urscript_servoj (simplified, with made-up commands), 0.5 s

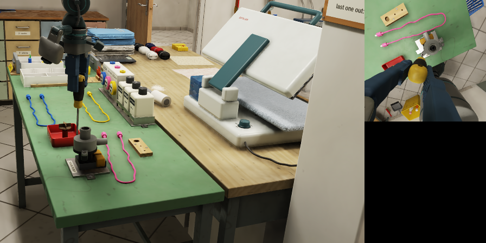R joints 11 9 124 -2 49 -143, 421 -82 245, -3 -2 -100, -73 -68 4, 31. Torso joints 246. Base. Camera 75 -1369 640, 46 82 -35, 88 -46 8
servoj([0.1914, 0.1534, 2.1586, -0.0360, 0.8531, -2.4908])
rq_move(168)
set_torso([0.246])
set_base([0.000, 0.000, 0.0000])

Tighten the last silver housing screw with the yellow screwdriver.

servoj([0.1945, 0.1610, 2.1582, 0.0260, 0.8519, -1.4186])
rq_move(255)
